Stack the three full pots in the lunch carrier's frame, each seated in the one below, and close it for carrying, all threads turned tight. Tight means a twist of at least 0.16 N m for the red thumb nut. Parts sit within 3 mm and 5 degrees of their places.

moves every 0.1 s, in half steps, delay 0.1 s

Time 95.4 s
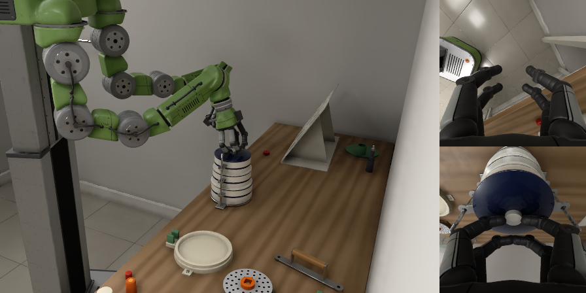C523 R521636566534593483543501590021t519483631i518520631m482505629r482495630e437611547 L508661698500600500590500544038t519530647i518476646m482475646r482524646e444603655

Rt500509495i502487494m500490494r500511493 Lt500498500i500494501m500495501r500505501
Rt500503498i501495498m500496498r500504498
R498498498t500499500i500501500m500501500r500499500 Lr500507502
Rt500498500
Rt500498500i500502500m500502500r500498500
Rt500498500i500502500m500502500r500498500
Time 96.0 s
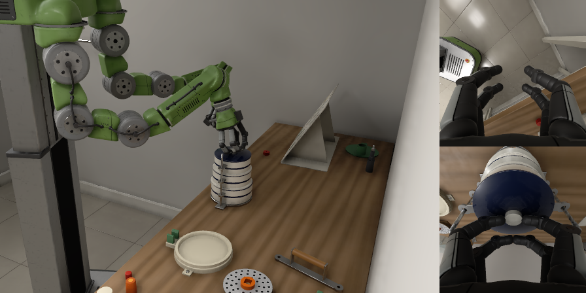C523 R522636566534593483543501590025t519481631i518522631m482507630r482493630e437610547 L508661699500600500590500544037t519526646i518474646m482474646r482526647e444603655

R497494497t500495500i500505500m500507500r500493500
R497482497t500491501i500510500m500517500r500483500
R497464497500498500500t500489500i500513506m500520501r500479501
R499436496498496502500t500493499i500509503r500484500
R501418488497490503500t500498499i500503501m500509500r500491500
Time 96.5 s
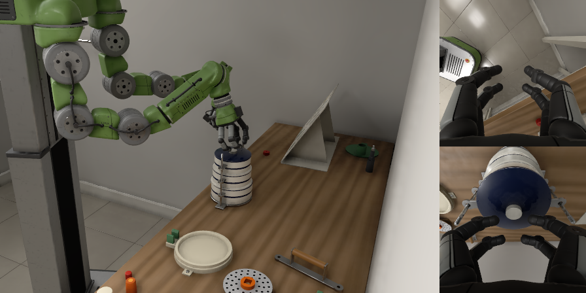C523 R521629565534593483542501591049t519470631i518535635m482526631r482474631e438607547 L508661699500600500590500544037t519527646i518474646m482474646r482526647e444603655

R503440466494470507500i500498496m500504500
R504476442490448510500i500496496
R505498429489438512500i500496497
R506500426490436510500
R507504428488434508500
